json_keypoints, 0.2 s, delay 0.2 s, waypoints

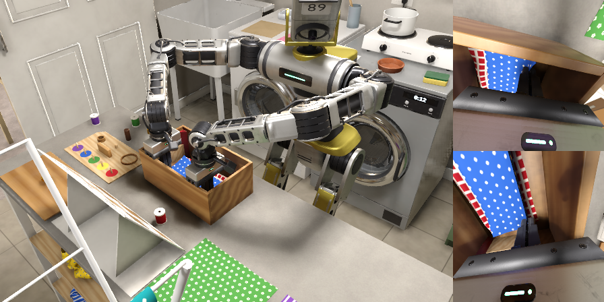R 460 -241 50, -1 0 -100, 100 -3 -1, 2. L 465 -49 50, 0 0 -100, 100 -3 0, 2. Base. Camera 1049 610 852, -57 -56 -59, -67 74 -5
{"right": {"points": [460.4, -240.4, 170.5, 448.5, -240.5, 50.5, 470.8, -241.2, 50.4]}, "left": {"points": [465.0, -48.3, 170.2, 476.1, -48.9, 50.2, 453.7, -48.2, 50.2]}, "base": [0.0, 0.0, 0.000]}

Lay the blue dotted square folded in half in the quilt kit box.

{"right": {"points": [462.5, -241.0, 173.8, 443.8, -240.9, 53.9, 480.1, -242.1, 53.7]}, "left": {"points": [467.0, -47.9, 174.1, 485.4, -48.6, 54.1, 449.1, -47.5, 54.0]}}
